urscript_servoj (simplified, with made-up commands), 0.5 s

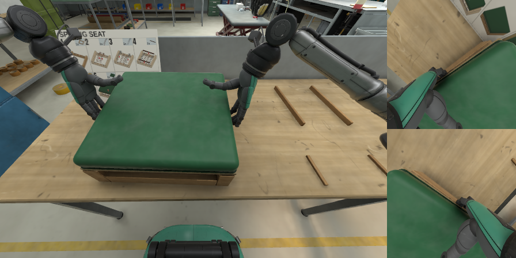R joints 85 45 -59 104 95 -95 150, 501 -68 146, 0 84 -55, -6 -54 -84, 96, tips 15 -36 106, 21 116 116, 4 121 111, -13 127 107, -31 125 83. L joints 131 64 -117 95 122 -83 115, 511 240 150, -6 -84 -54, 4 -54 84, 96, tips 15 36 106, 22 -119 114, 4 -126 110, -12 -124 109, -30 -124 84. Torso joints 175. Base. Head 0 38. Camera 177 1 413, 64 0 -77, 0 -100 0
right: servoj([1.4772, 0.7845, -1.0378, 1.8207, 1.6600, -1.6522, 2.6152])
right: rq_move(0)
right: set_thumb([0.015, -0.036, 0.106])
right: set_index([0.021, 0.116, 0.116])
right: set_middle([0.004, 0.121, 0.111])
right: set_ring([-0.013, 0.127, 0.107])
right: set_little([-0.031, 0.125, 0.083])
left: servoj([2.2886, 1.1257, -2.0395, 1.6606, 2.1286, -1.4512, 2.0067])
left: rq_move(0)
left: set_thumb([0.015, 0.036, 0.106])
left: set_index([0.022, -0.119, 0.114])
left: set_middle([0.004, -0.126, 0.110])
left: set_ring([-0.012, -0.124, 0.109])
left: set_little([-0.030, -0.124, 0.084])
set_torso([0.175])
set_base([0.000, 0.000, 0.0000])
set_head([0.0004, 0.6619])

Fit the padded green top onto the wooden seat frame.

right: servoj([1.4865, 0.8065, -1.0058, 1.8128, 1.7002, -1.6727, 2.5947])
right: set_thumb([0.014, -0.036, 0.107])
right: set_index([0.021, 0.124, 0.111])
right: set_middle([0.004, 0.132, 0.107])
right: set_ring([-0.013, 0.130, 0.105])
left: servoj([2.3402, 1.1246, -2.0517, 1.6256, 2.1544, -1.5026, 1.9874])
left: set_thumb([0.015, 0.036, 0.107])
left: set_index([0.020, -0.120, 0.113])
left: set_middle([0.004, -0.131, 0.108])
left: set_ring([-0.012, -0.131, 0.104])
left: set_little([-0.030, -0.125, 0.083])
